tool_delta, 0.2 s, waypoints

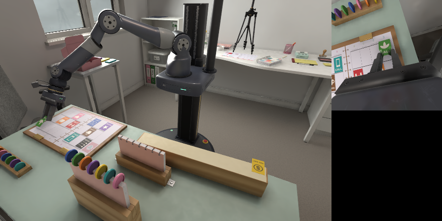R -571 469 694, -29 79 -54, -88 0 48, 26. Base. Camera 1293, -1 53 85, 100 1 0

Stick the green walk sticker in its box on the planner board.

R494500505499500499500 B500500500
